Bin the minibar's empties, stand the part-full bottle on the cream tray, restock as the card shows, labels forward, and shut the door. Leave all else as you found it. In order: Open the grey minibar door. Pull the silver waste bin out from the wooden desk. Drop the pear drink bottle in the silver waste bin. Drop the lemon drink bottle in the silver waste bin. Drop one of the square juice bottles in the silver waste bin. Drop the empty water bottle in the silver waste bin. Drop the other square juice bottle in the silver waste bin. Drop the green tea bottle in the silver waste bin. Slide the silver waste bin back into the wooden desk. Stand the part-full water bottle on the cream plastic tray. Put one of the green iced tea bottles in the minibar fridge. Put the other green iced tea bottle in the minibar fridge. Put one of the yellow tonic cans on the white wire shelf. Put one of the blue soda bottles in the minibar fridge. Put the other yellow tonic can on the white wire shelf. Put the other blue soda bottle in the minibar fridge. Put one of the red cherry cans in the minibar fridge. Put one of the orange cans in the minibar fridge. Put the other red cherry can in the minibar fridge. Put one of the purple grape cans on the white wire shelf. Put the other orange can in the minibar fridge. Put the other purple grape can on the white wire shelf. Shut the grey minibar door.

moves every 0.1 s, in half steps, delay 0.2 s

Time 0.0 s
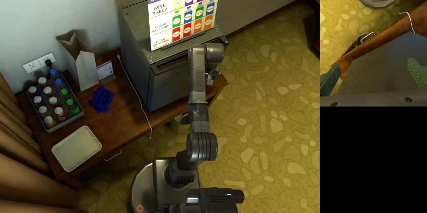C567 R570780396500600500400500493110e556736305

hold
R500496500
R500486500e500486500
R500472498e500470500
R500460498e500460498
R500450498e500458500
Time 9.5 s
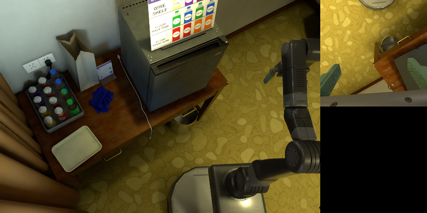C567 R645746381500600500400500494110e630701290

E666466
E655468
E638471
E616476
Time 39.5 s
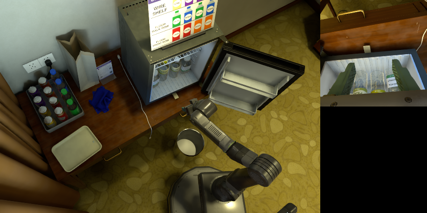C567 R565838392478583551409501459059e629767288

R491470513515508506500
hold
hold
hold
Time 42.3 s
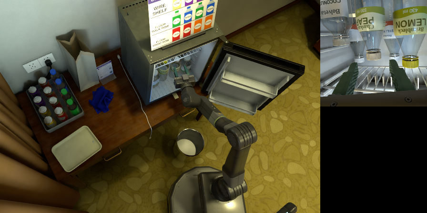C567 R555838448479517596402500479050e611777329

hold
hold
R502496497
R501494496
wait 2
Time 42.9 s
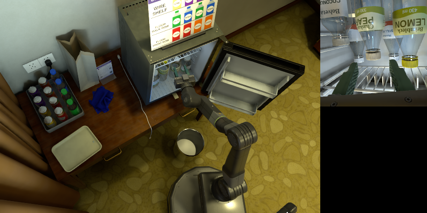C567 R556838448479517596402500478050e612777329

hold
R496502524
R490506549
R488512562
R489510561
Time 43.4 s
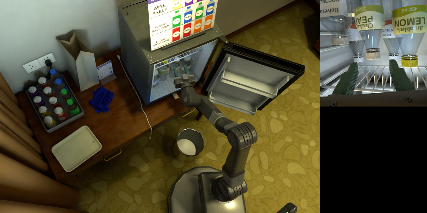C567 R555838452479517596402500478050e610779333

R490508552
R491504540
R495502521
hold
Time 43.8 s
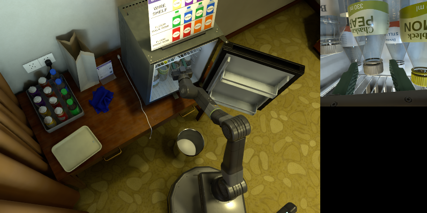C567 R552841464479518596402500478050e607785342

hold
R502496497500500500476
hold
R501498498
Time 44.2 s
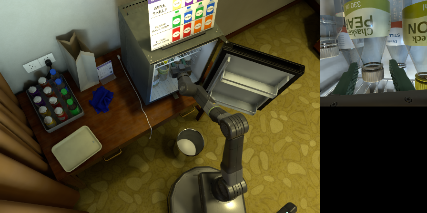C567 R551841466479517596402500478050e607785343

hold
hold
hold
hold
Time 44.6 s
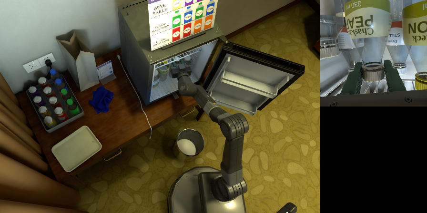C567 R551841466479518596402500478031e607785343

hold
R504490491
R507482480
R510484458
R512492438
R513496416
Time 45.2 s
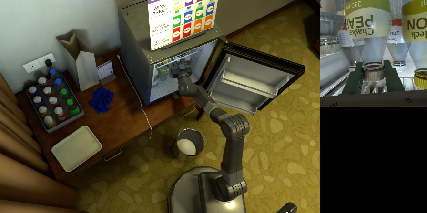C567 R552839463479518596402500478031e608783339

R515498403
R515500395500502500500
R510504395500504500500
R500512395500510500500
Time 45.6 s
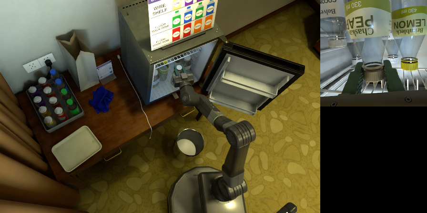C567 R555839445479517596402500478031e612776325

R489522397500518500500
R479534405500528500500
R474544416500534500500
R479548439500526500500
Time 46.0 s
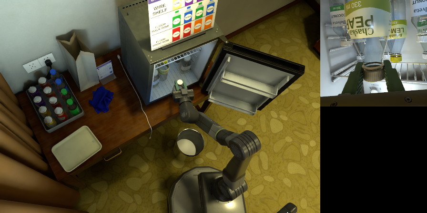C567 R554842422488517598401500488031e608773315

R488544465500516500500
R496534485
R499522494
R503510500
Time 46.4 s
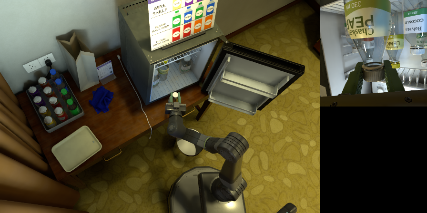C567 R550852411504517598400500504031e598776317

hold
hold
hold
hold
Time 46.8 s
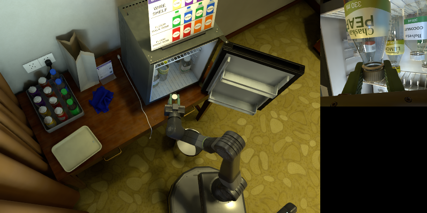C567 R550854411504517598400500504031e597777317

hold
R502498501
hold
hold
R501500498
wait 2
R503498500500500500519
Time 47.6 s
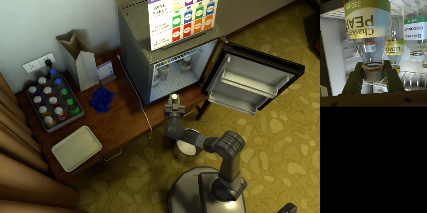C567 R549854411504517598400500504031e597777318

hold
hold
hold
hold
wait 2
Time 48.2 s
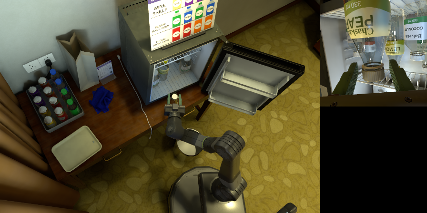C567 R550854411504517598400500504050e597777318

hold
R503498500487508501500
R506498499474518502500
R505498496462526505500
R506500495451530510500
R504500491446532514500
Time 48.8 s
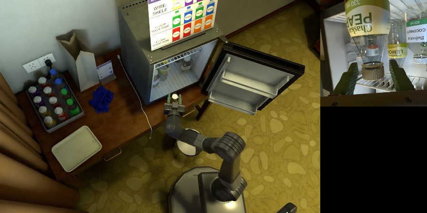C567 R550854411513530595401501513050e596776314

R504500491444534517500
R502504490442534520500
R502504487438530525500
R499506487439526531500
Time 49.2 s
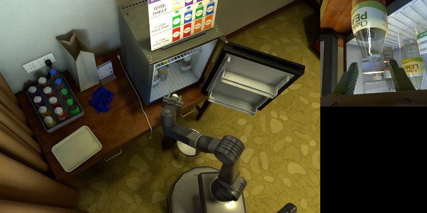C567 R551854410527566570407500537050e594777314

R498506489441522532500
R498508489440518534500
R497508490442514537500
R497506493446512538500
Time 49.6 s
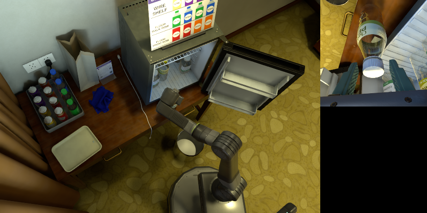C567 R550855408519594529415500553050e594779321

R497504493450510536500
R497502493460508528500
R499500494475504519500
R501498496486502510500
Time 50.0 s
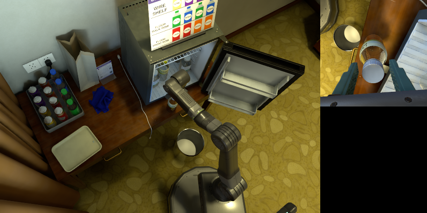C567 R549857407493599491420500560050e596783332

hold
hold
hold
hold
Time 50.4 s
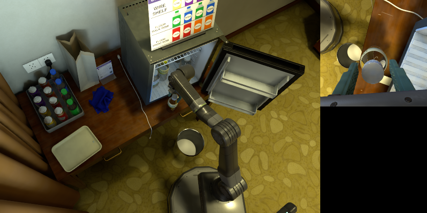C567 R549857406487597482421501561050e596784334

hold
R502498497
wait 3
R503500500500500500476
hold
R502498497
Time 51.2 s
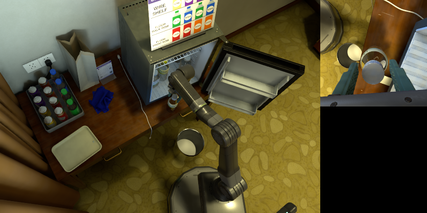C567 R549857406487597482421500561050e596784334

hold
hold
hold
hold
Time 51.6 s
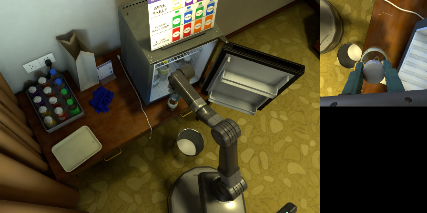C567 R549857406487597482421501561031e597784334

hold
R503472500502500501500
R505450496502498501500
R519458477500486500500
R537484455500470500500
R558506428503452500500
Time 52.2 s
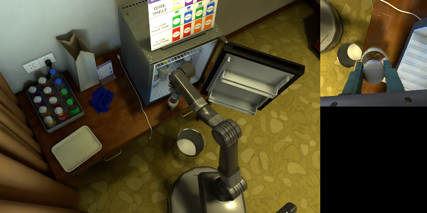C567 R550851406487598482420500559031e598782332

R575524411503438500500
R583544407501434498500
R586562416501436498500
R580582434501446498500
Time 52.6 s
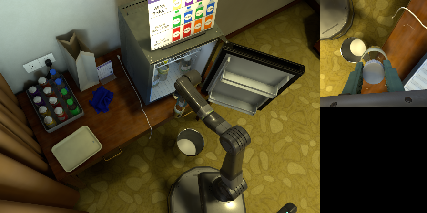C567 R562854390494598480403499525031e607774318

R572598453501456498500
R565612470498466499500
R559618483498474499500
R555622492500480500500
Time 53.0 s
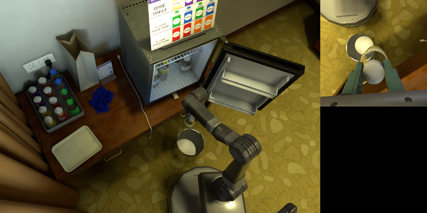C567 R579873377502598480401500487031e611772314

R551622497500484500500
R549624500500486500500
R548624502501486498500
R546624501501486498500
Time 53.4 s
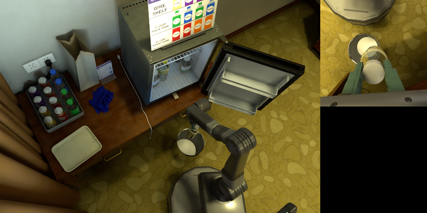C567 R590900375506598479404500473031e606778327

R546624501500486500500
R548622502500486500500
R548622502500486500500
R543622501500488500500
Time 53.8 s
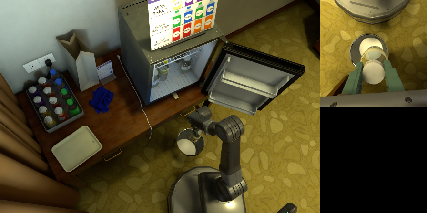C567 R601928375508598479407500462031e599791347

R537622499501490498500
R523618499501494498500
R510610500
R503584500
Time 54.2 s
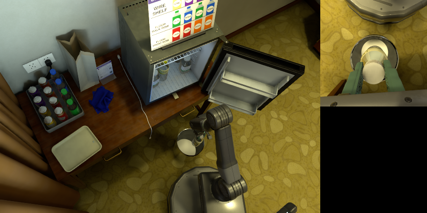C567 R609955376511597480411500455031e595811367

R501556498
R501528498
hold
hold
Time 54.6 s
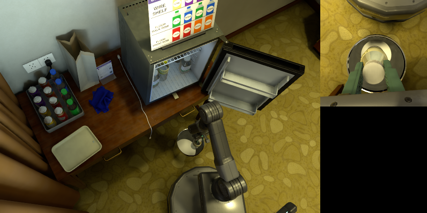C567 R610972376511597480411500454031e592824374

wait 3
R500498500
R499498502
hold
hold
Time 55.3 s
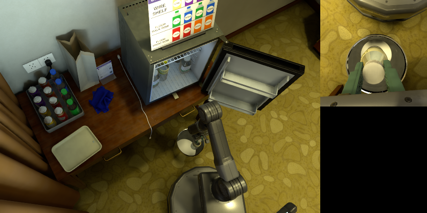C567 R610972376511597480411500454031e592824374

hold
R503524492
R508552486
R508582486
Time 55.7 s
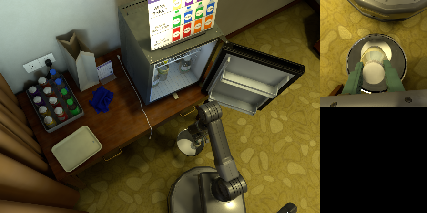C567 R610974375511597480411500454031e591826375

R506604487
R506618487
R506618487
R506612492
